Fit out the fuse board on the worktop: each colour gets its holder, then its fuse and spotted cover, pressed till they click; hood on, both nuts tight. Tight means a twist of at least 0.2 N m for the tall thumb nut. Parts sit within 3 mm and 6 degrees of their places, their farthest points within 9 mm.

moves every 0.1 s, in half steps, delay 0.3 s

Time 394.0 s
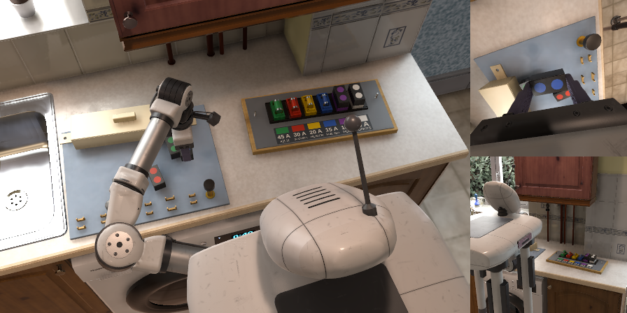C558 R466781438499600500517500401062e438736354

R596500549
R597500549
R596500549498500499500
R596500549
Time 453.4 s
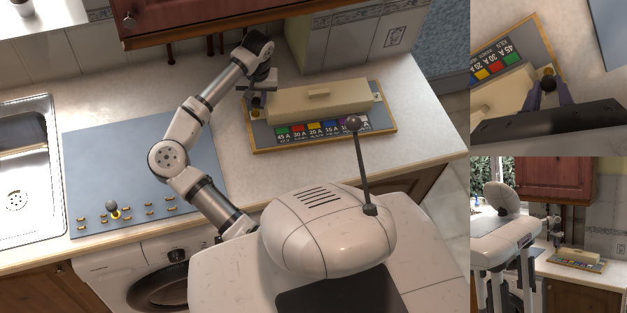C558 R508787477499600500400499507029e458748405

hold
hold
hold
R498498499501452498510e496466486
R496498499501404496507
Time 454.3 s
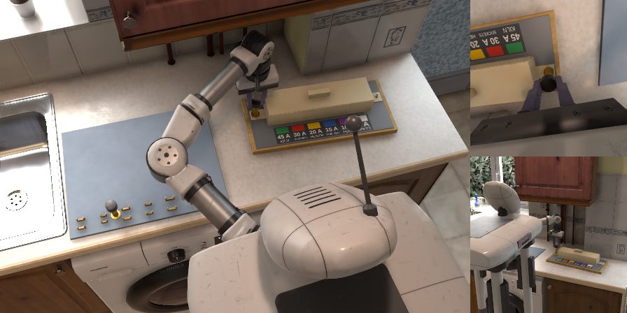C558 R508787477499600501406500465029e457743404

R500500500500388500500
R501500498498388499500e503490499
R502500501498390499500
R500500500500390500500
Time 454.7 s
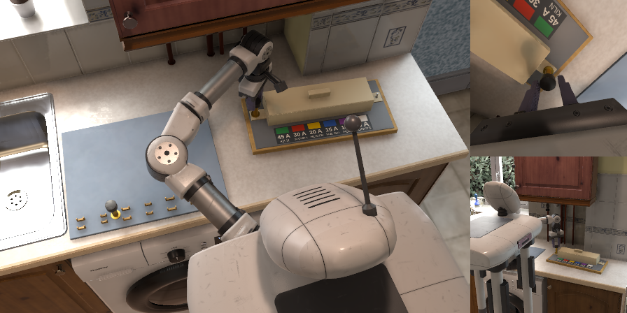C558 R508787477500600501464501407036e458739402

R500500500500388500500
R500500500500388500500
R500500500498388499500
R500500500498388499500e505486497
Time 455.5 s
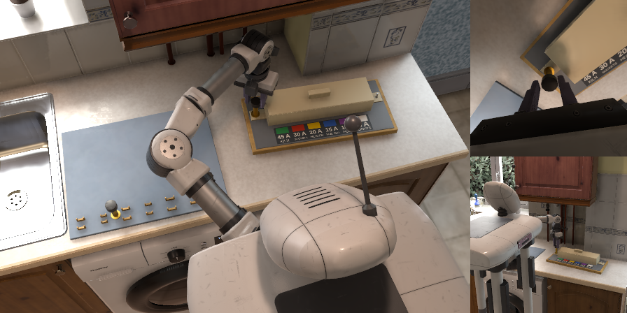C558 R508787477499600499599500484036e460732401

R500500500498388499500
R499502502500388500500e501496498
R500500500500388500500e497508501
R501500498498388499500
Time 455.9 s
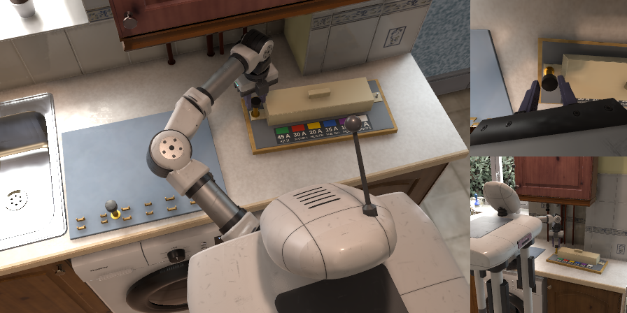C558 R508786477500600499584501554036e460732401

R500500500498388499500e499504502
R500498500497404501465e499510504
R500500500500482500500
R500500500502564501500
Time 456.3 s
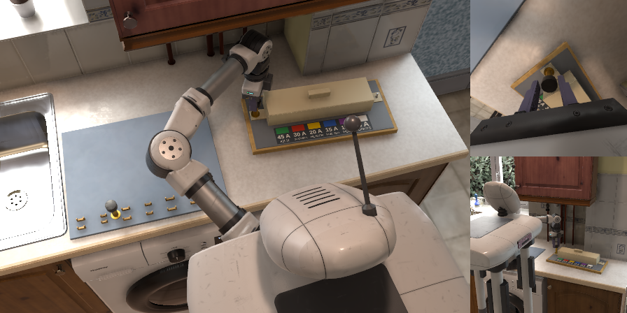C558 R508786477501600499505501600036e459732401

R500500500502604501500
R500500500500612500500
R501500498502614501500
R499500497503614499500
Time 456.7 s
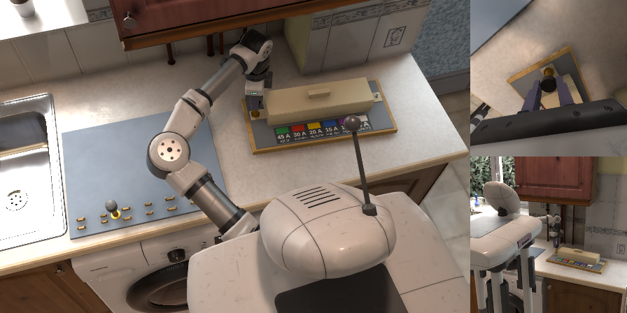C558 R508787477500600499529501596029e459736402

R499500497500612500500
R499500497502612501500
R499500497503612499500
R497500497501612498500
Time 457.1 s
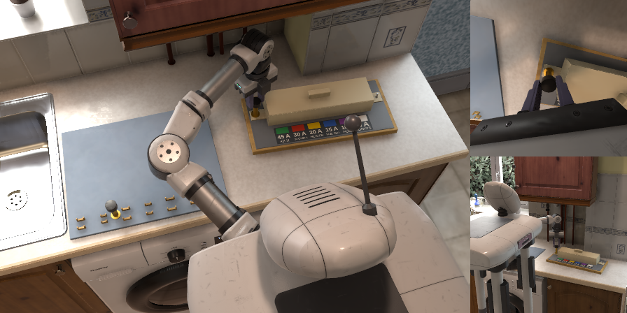C558 R508787477499600499591501541028e458740404

R497500497500612500500e495526503
R497500497500612500500
R497500497500610500500e497502497
R494500498500610500500e498484493
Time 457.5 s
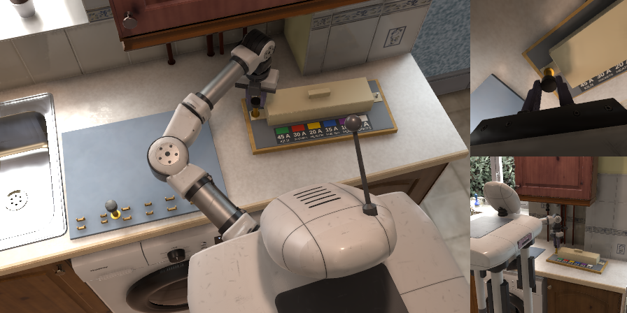C558 R508787477499600500595501469028e458743404

R494500498502612501500
R494500498502612501500
R494500500502612501500
R494500500502612501500
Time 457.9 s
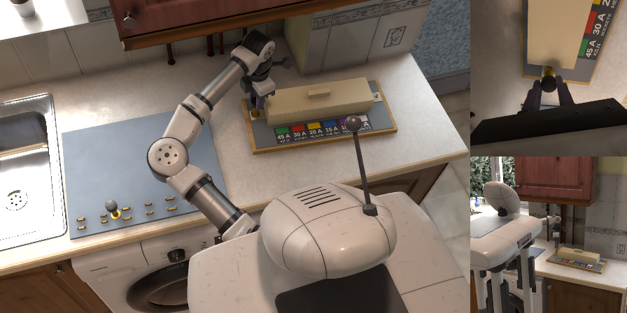C558 R509787477500600500531500405028e458744404

R494500500502610501500e496490492
R494500500504610499500
R495500503504612499500
R495500503504612499500
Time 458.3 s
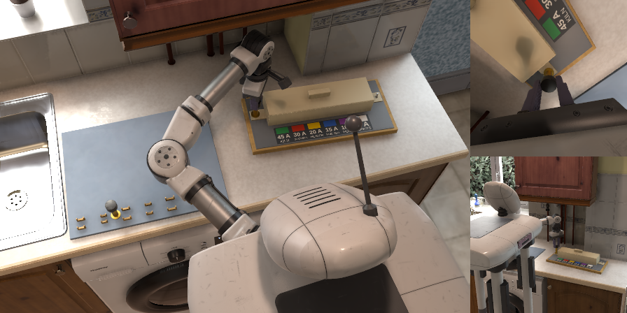C558 R509787477500600500460500409028e457747405

R495500503504610499500
R495500503505602497500
R497500503503566497500
R497500503
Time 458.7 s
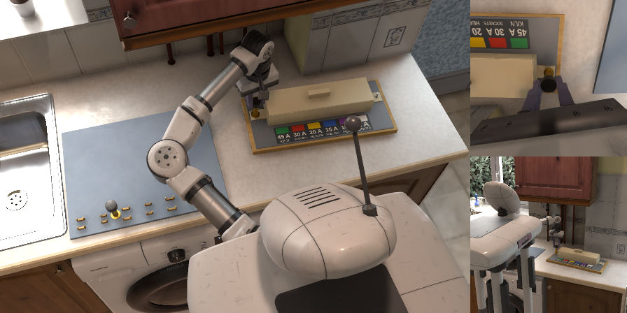C558 R508787476500600499402500479028e457748405

hold
hold
R500500500500500500500
hold
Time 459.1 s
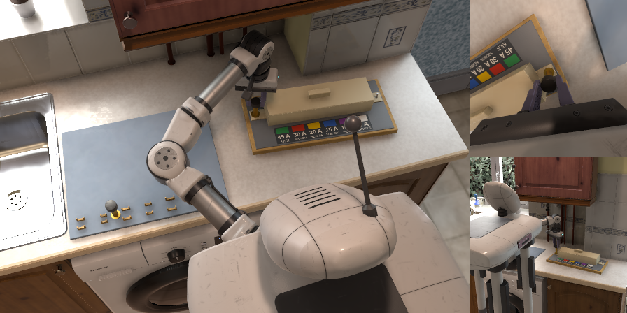C558 R508787476500600500400500508028e457749405

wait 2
R499500502501452498510e499464489
R499500504501406498507
R499500504501388498500
R499500504501386498500
R497502501501388498500
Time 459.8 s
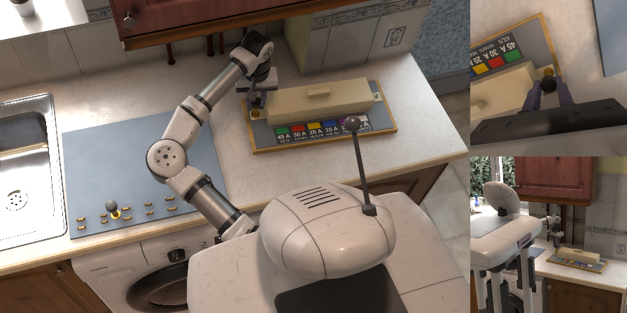C558 R508787476500600500401500485028e457745404

R500500500500390500500
R500500500500388500500
R500500500498388499500e503488499
R500500500498390499500
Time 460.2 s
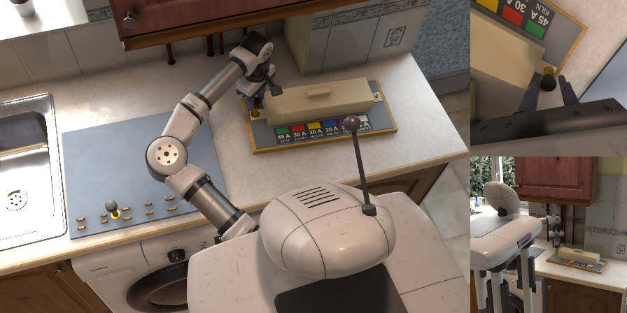C558 R508787477500600501445501416038e457740403

R500500500498390499500
R500500500500388500500
R500500500500388500500
R501500498498388499500
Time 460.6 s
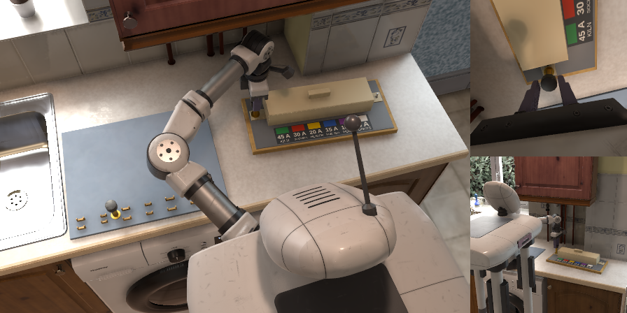C558 R508787477499600500535500407035e459735402

R501500498498388499500e505488497
R500500500500390500500e502500501
R500500500500390500500e497512503
R500500500498388499500
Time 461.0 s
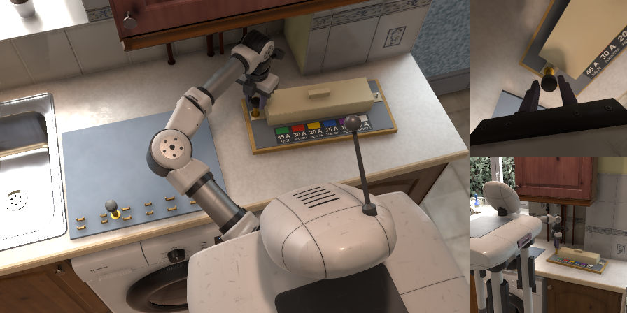C558 R508787477499600499589501455035e460731401

R500500500498388499500e502494501
R500500500497388501500e499506502
R500500500499390502500
R500500500500390500500e498502499
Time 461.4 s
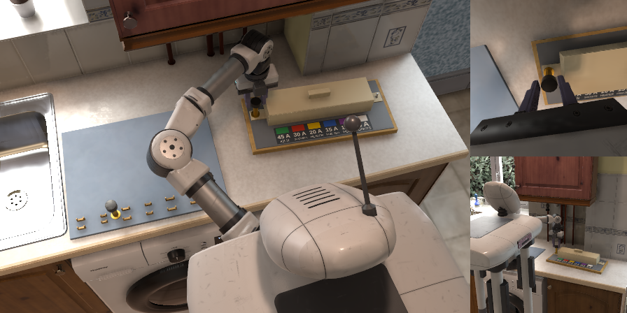C558 R508787477500600499589500545035e460731401

R500498500500388500500e496508501
R500500500498388499500
R500502500498404499465e501494498
R500500500500482500500
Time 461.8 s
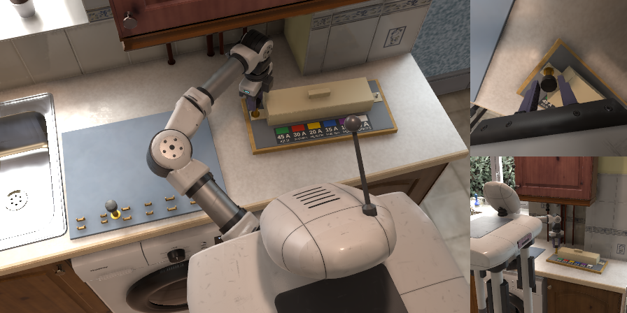C558 R508787477500600499526500597035e459732401

R500500500500564500500
R500500500500604500500
R500500500502612501500e495530509
R500500500502612501500
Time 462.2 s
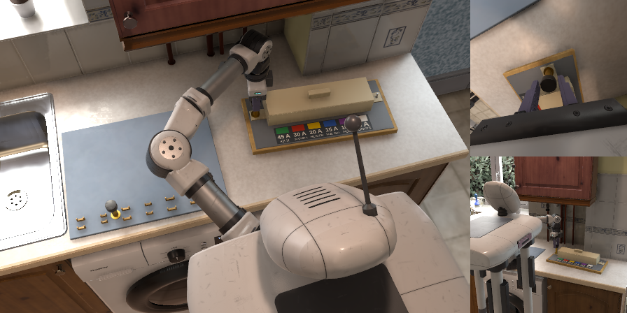C558 R508787477501600499501501600035e459732401

R500500500503612499500
R500500500503612499500
R500500500503610499500
R498500499503610499500
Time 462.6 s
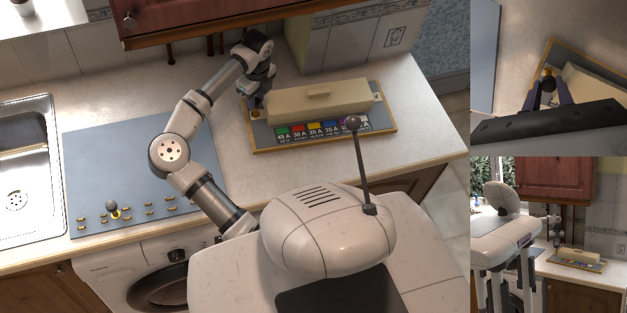C558 R508787477499600498581501559029e459739404

R498500499503612499500
R498500499503612499500
R498500499501606498500
R498500499501580498500
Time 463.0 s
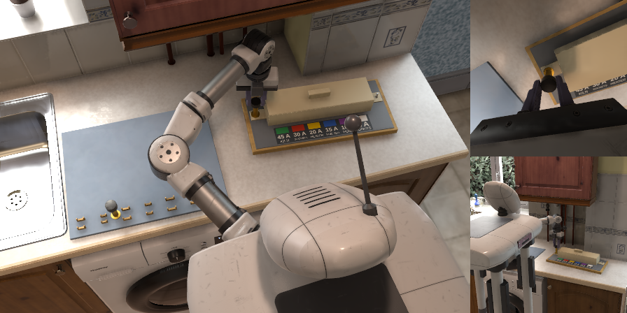C558 R508787477498600499599502490029e458741404

R498500499501552498500
R496500499501540498500
R496500499501538498500
R496500501500536500500
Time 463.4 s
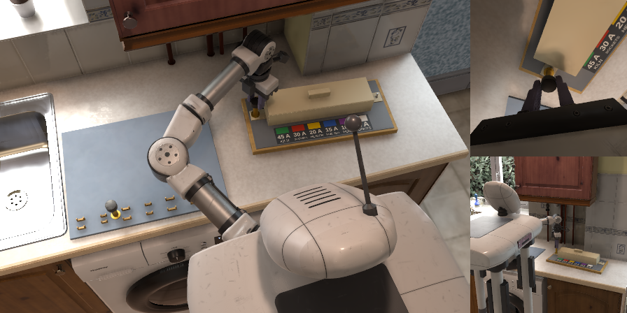C558 R508787477498600500568501427029e458745405

R497500501500540500500
R497500501500566500500e498488493
R497500501502594501500
R496500501502608501500
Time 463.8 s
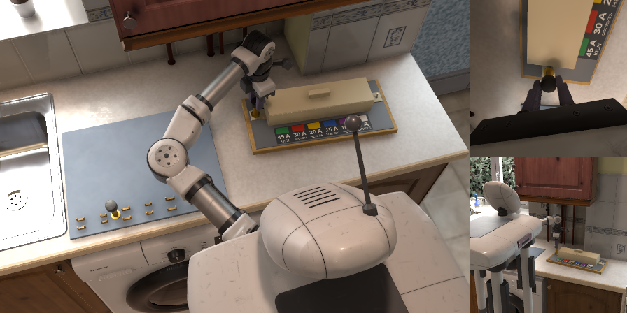C558 R508787477499600500544501410029e458746405

R497500501502612501500
R497500501503612499500
R497500501503612499500e498504499
R497500503503610499500e495486490
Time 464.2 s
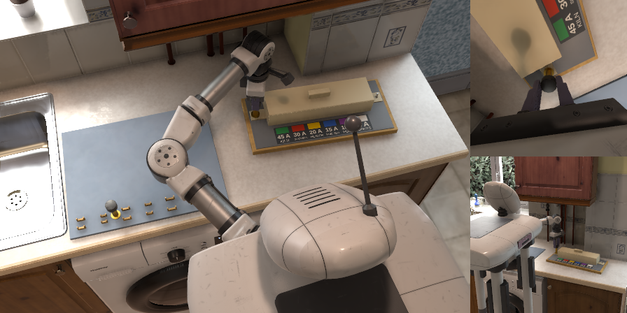C558 R508787477499600500469500405029e457746405

R497500503503610499500
R497500503503612499500
R499500504503604497500
R499500504503564497500
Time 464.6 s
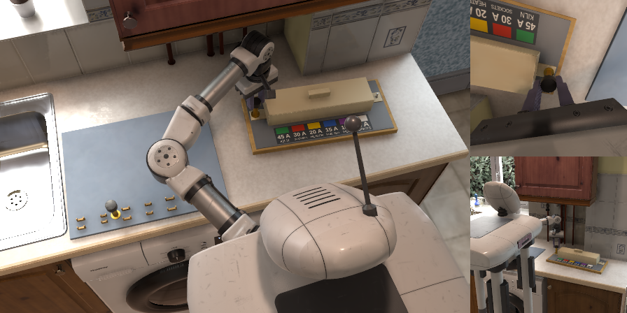C558 R508787477500600500409500459029e457746405

R499500504503522497500
R499500504503504497500
hold
hold
